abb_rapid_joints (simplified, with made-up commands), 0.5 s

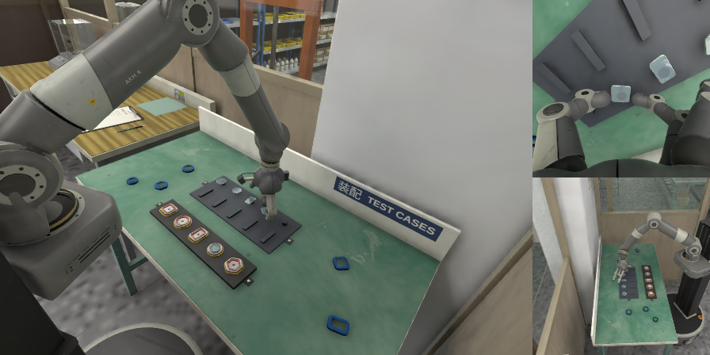R joints 31 51 -2 98 -7 36 -74, 532 -304 23, 0 0 -100, 87 50 -1, 33, tips 0 -29 158, 30 125 157, 0 27 160, -30 122 160. Torso joints 827. Base. Camera -180 -493 685, 78 22 -58, 31 -95 6
MoveAbsJ [31.1,51.4,-2.0,97.9,-6.6,35.8,-73.6], v10, fine, tool0;
g_MoveTo 32.9;
Set_thumb [0.0,-29.0,157.5];
Set_index [30.3,124.6,156.9];
Set_middle [0.0,27.2,160.3];
Set_ring [-30.3,121.6,159.8];
Set_torso [827.4];
Set_base [0.0,0.0,0.0];

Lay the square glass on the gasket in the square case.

MoveAbsJ [31.2,52.0,-1.9,97.8,-6.5,35.2,-73.5], v20, fine, tool0;
g_MoveTo 25.5;
Set_thumb [0.0,-24.5,157.5];
Set_index [30.3,124.5,157.0];
Set_middle [0.0,22.7,160.2];
Set_ring [-30.3,125.1,156.4];
Set_base [0.1,0.0,0.0];
